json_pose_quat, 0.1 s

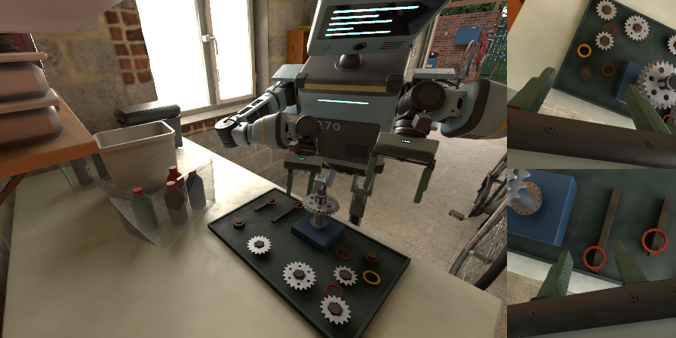R 451 -33 66, 53 9 -84, 17 -99 0, 51. L 511 204 185, 57 -6 -82, -11 -99 0, 90. Base. Camera 1036 188 480, -74 -49 -46, -53 85 -5
{"right": {"position": [0.451, -0.033, 0.066], "rotation": [0.025, -0.957, -0.083, -0.278], "gripper": 0.051}, "left": {"position": [0.511, 0.204, 0.185], "rotation": [0.018, 0.952, -0.051, 0.302], "gripper": 0.090}, "base": [0.000, 0.000, 0.000]}

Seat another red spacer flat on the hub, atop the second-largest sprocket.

{"right": {"position": [0.451, -0.034, 0.060], "rotation": [0.025, -0.957, -0.083, -0.277]}, "left": {"position": [0.511, 0.204, 0.184], "rotation": [0.016, 0.952, -0.051, 0.302]}}
